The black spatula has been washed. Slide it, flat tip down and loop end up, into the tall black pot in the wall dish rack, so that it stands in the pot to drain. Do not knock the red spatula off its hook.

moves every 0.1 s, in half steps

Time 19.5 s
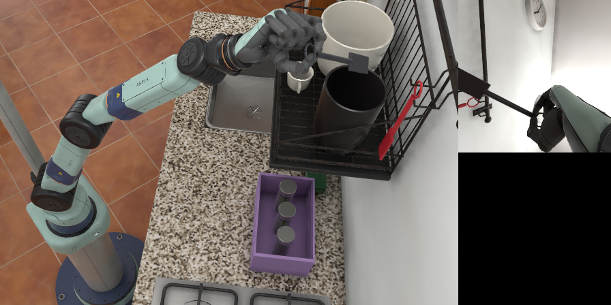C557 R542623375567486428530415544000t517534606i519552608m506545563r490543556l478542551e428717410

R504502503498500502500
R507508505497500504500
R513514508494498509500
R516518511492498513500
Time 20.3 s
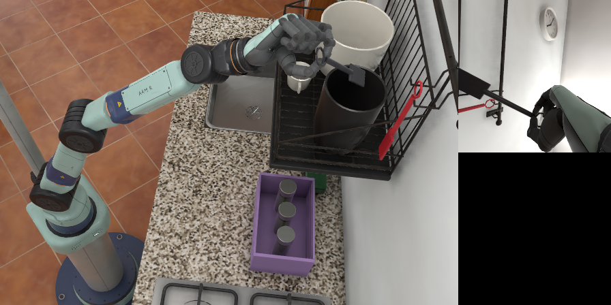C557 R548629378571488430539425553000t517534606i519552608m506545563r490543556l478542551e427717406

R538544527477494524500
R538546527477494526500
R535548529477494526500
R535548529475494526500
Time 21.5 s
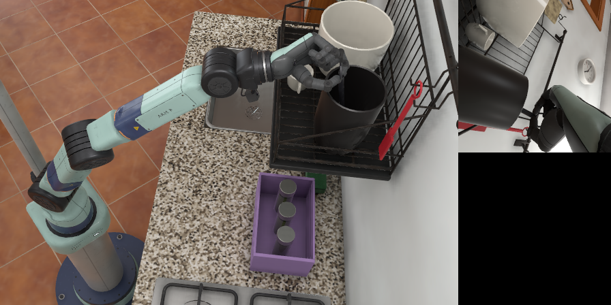C557 R563653392580493441555472579000t517534606i519552608m506545563r490543556l478542551e430720395

R507536516485496516500
R504530511488498512500
R503522509492498509500
R503516507495498507500
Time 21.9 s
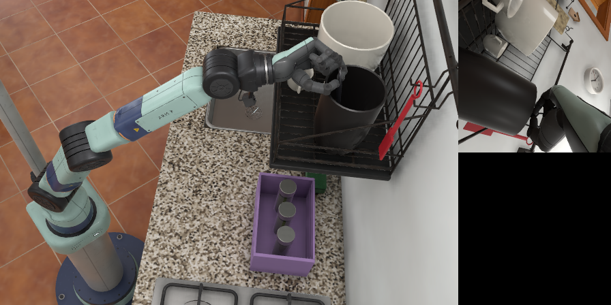C557 R563658394582494442556481581000t517534606i519552608m506545563r490543556l478542551e429720394

Rt502509497i503487489
hold
hold
hold
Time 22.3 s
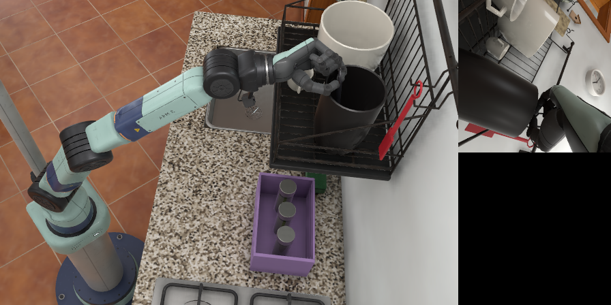C557 R564659394582495443555483581000t518534607i519552608m506545563r490543556l478542551e429720394

Rt501505499i501493495
Rt499500500i500499500
Rt500498500i500502500
Rt500496499i500504500
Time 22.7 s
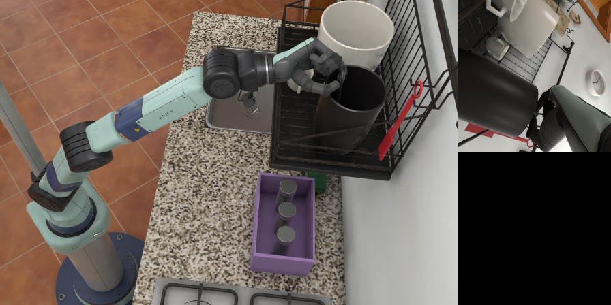C557 R564659394582495443555483581002t517532607i519554608m506545563r490543556l478542551e429720394

Rt500490499i499514499m500500502r500499502l500499501
Rt499486499i498519499m500499506r500497503l500500503
Rt499492500i498514500r500498506l500499503
Rt500498500i499506500m500500506r500499504l501498506
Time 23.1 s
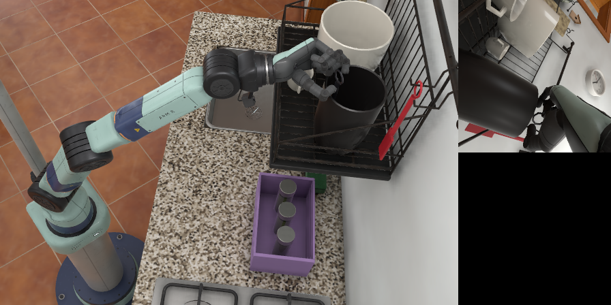C557 R564659394582495443555483581022t517520606i517571608m506544568r490540560l478541553e429720394

Rt500502500m500500506r500500503
Rr500500502l500500503
R496500501r500500502l500500502
R487496504m500500501r500500502
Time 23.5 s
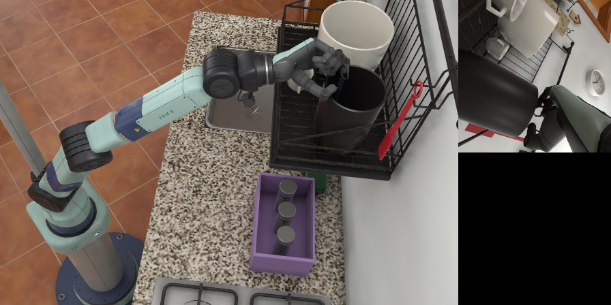C557 R563659394582495443555483581021t517522606i517572608m506544574r490540564l478539559e429720394

R472492509r500500502
R454486516r500500502
R433482524
R415482531
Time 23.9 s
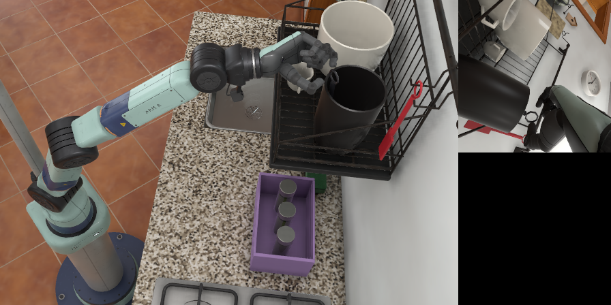C557 R556657397582495443555482581021t517522606i517572608m506544574r490540566l478539559e422716394

R398482536
R389484541
R391488541
R399494539
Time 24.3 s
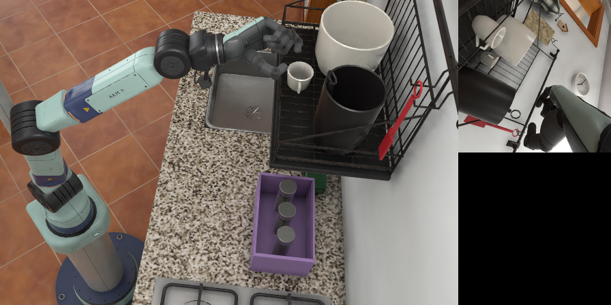C557 R538654403582495443555482581021t517522606i517572608m506544574r490540566l478539559e402710399

R417498532
R435498525
R458500517
R476500510
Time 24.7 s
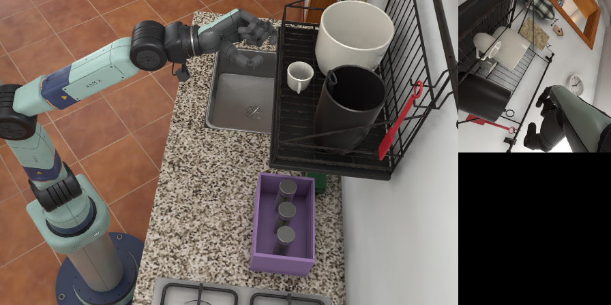C557 R528654407582495443555483581021t517522606i517572608m506544574r490540566l478539559e389707408

hold
hold
hold
R500500500
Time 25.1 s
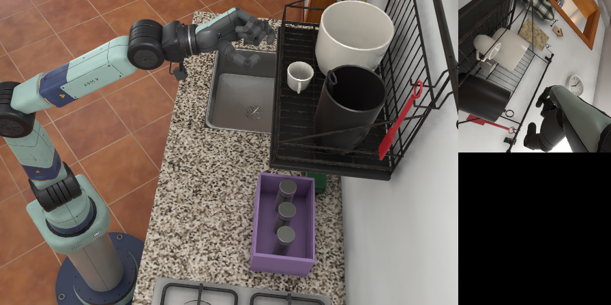C557 R527654408582495443556483581021t517522606i517572608m506544574r490540566l478539559e388707410

hold
hold
hold
hold
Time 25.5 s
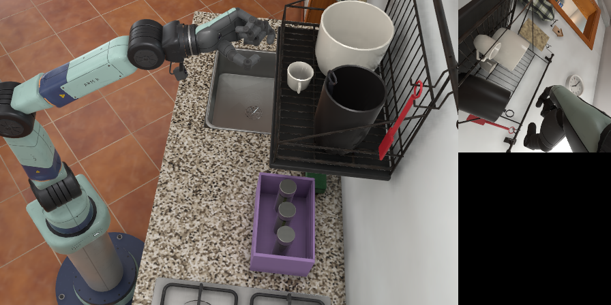C557 R527654408582495443556483581021t517522606i517572608m506544574r490540566l478539559e388707410

hold
hold
hold
hold
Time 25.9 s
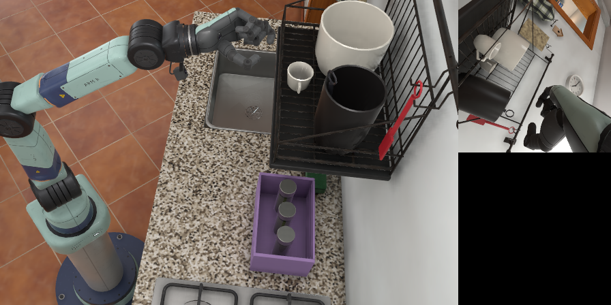C557 R527654408582495443556483581021t517522606i517572608m506544574r490540566l478539559e388707410

hold
hold
hold
hold
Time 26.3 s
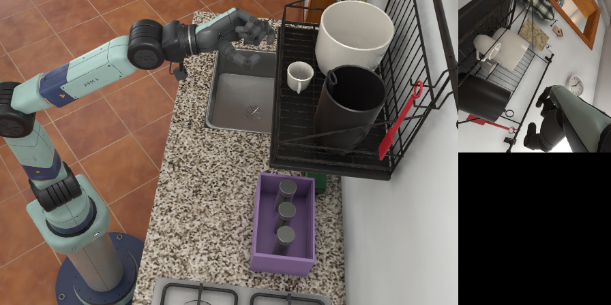C557 R527654408582495443556483581021t517522606i517572608m506544574r490540566l478539559e388707410

done
